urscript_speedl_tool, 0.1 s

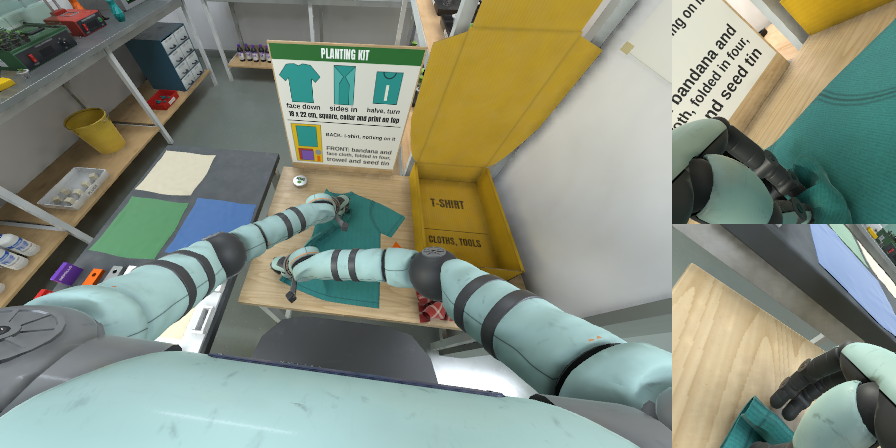R -163 692 264, -1 100 1, -85 -2 52, 28, tips 13 19 104, 17 60 105, 3 60 105. L 26 678 493, 8 99 14, -47 16 -87, 0, tips 13 -30 105, 18 -42 105, 3 -40 104. Base. Head 7 55. Camera 1489, 0 84 55, 100 0 0

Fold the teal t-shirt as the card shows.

speedl(in_tool([0.000, 0.000, 0.000, 0.00, 0.00, 0.00]), a=5) # right
rq_move(160) # right
set_thumb([0.000, 0.000, 0.000]) # right
set_index([0.000, 0.000, 0.000]) # right
set_middle([0.000, 0.000, 0.000]) # right
speedl(in_tool([0.000, 0.000, 0.000, 0.00, 0.00, 0.00]), a=5) # left
rq_move(255) # left
set_thumb([0.000, 0.000, 0.000]) # left
set_index([0.000, 0.000, 0.000]) # left
set_middle([0.000, 0.000, 0.000]) # left
set_base([0.000, 0.000, 0.00])
set_head([0.00, 0.00])
